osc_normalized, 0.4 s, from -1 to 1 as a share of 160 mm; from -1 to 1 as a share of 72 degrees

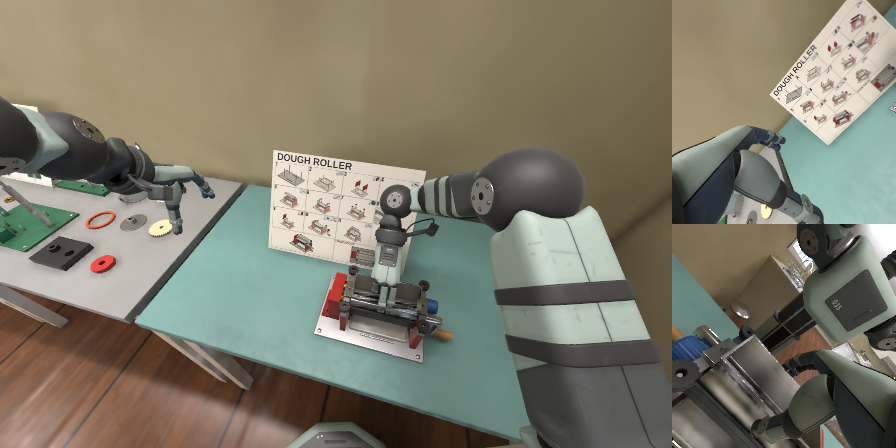R 403 -117 986, -11 1 -99, -95 28 11, 65, tips 12 1 104, 20 78 105, 5 77 106, -8 34 51. L 476 255 1172, 0 0 -100, -98 18 0, 81, tips 12 9 104, 20 -88 105, 5 -88 106, -8 -34 55. Base. Camera 135 0 1479, 70 -1 -72, -2 -100 0

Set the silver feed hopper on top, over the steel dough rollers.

[0.003, -0.001, -0.003, 0.000, 0.000, 0.000, -0.93, 0.000, -0.010, 0.000, 0.000, 0.012, 0.000, 0.000, 0.014, 0.000, 0.000, -0.001, 0.016, 0.000, 0.000, 0.000, 0.000, 0.000, 0.000, -1.00, 0.000, 0.000, 0.000, 0.000, 0.000, 0.000, 0.000, 0.000, 0.000, 0.000, 0.000, 0.000, 0.000, 0.000, 0.000]
